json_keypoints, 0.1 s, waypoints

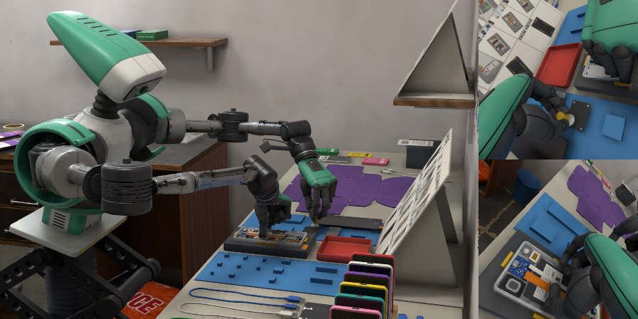R 510 16 23, 0 7 -100, 0 100 7, 17, tips 17 25 106, 17 69 108, 6 44 74, -10 40 66, -21 39 60. L 605 116 47, 3 -3 -100, -70 71 -4, 5, tips 15 -36 125, 24 -56 126, 6 -56 125, -10 -43 57, -22 -41 52. Base. Camera 907 -1483 614, -29 92 -25, 96 29 -2
{"right": {"points": [509.3, 7.4, 143.1, 509.7, -2.7, 22.2, 509.7, 34.1, 24.7], "thumb": [17.4, 24.5, 106.4], "index": [16.9, 69.2, 108.0], "middle": [6.1, 43.5, 74.0], "ring": [-10.0, 40.3, 66.2], "little": [-21.3, 39.2, 59.6]}, "left": {"points": [600.4, 119.7, 166.7, 596.0, 125.2, 46.3, 613.3, 107.7, 47.3], "thumb": [14.9, -36.2, 124.9], "index": [24.2, -55.5, 126.0], "middle": [5.9, -56.2, 125.3], "ring": [-9.8, -42.7, 57.2], "little": [-21.5, -40.9, 51.9]}, "base": [0.0, 0.0, 0.000]}

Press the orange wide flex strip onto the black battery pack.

{"right": {"points": [509.7, 8.1, 141.7, 509.9, -1.8, 20.7, 509.9, 35.3, 23.3], "thumb": [18.7, 24.9, 106.8], "index": [16.0, 70.2, 107.8], "middle": [6.2, 43.6, 73.8], "ring": [-10.1, 40.4, 65.4], "little": [-21.5, 39.3, 59.3]}, "left": {"points": [601.2, 119.8, 167.0, 598.3, 123.7, 46.7, 612.2, 109.3, 47.6], "thumb": [15.7, -44.6, 121.7], "index": [22.8, -49.4, 123.8], "middle": [5.7, -52.3, 123.3], "ring": [-9.9, -42.4, 56.8], "little": [-21.8, -41.3, 51.5]}, "base": [0.5, -0.1, 0.000]}
